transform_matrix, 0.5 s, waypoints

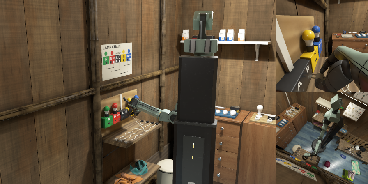R 312 603 128, 26 57 -78, 94 -34 7, 8, tips 21 37 149, 21 77 150, 8 54 76, -13 52 68. Base. Camera -1783 -185 843, 92 32 -22, 32 -95 0
matrix: 0.229 0.937 0.262 0.312 0.751 -0.341 0.565 0.603 0.619 0.068 -0.782 0.128; gripper: 0.008; thumb: 0.021 0.037 0.149; index: 0.021 0.077 0.150; middle: 0.008 0.054 0.076; ring: -0.013 0.052 0.068
base: 0.000 0.000 0.000

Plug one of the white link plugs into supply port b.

matrix: 0.198 0.953 0.229 0.315 0.747 -0.299 0.594 0.607 0.634 0.054 -0.771 0.126; gripper: 0.000; thumb: 0.022 0.043 0.147; index: 0.021 0.071 0.148; middle: 0.008 0.054 0.077
